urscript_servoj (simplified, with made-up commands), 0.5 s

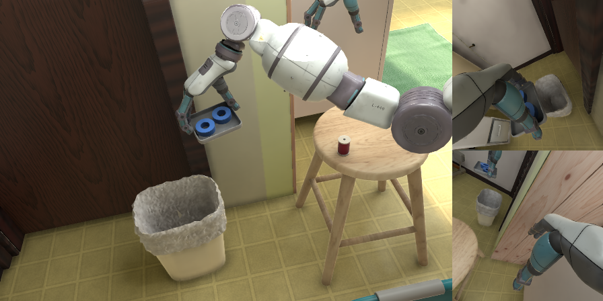R joints 47 52 -16 138 32 -88 44, 596 -266 662, 0 0 -100, 100 0 0, 119, tips 21 -14 152, 30 130 154, 6 130 155. L joints 82 -1 -23 78 -14 -95 45, 940 73 632, -3 3 -100, -87 -50 1, 119, tips 21 12 152, 30 -127 154, 6 -126 154. Torso joints 214. Camera 731 880 1281, 16 -71 -69, -99 -9 -14
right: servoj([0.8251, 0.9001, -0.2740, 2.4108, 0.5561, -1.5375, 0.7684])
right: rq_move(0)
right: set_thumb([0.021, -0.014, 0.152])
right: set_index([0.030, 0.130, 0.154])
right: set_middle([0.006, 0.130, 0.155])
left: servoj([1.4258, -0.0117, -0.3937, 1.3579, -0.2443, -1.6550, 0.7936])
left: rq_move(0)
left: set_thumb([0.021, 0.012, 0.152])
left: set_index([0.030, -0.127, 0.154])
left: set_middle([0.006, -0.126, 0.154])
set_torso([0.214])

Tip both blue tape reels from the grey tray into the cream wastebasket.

left: servoj([1.5486, 0.0244, -0.3840, 1.0949, -0.0235, -1.2607, 1.0416])
left: rq_move(34)
left: set_thumb([0.021, -0.013, 0.157])
left: set_index([0.029, -0.112, 0.158])
left: set_middle([0.006, -0.117, 0.155])
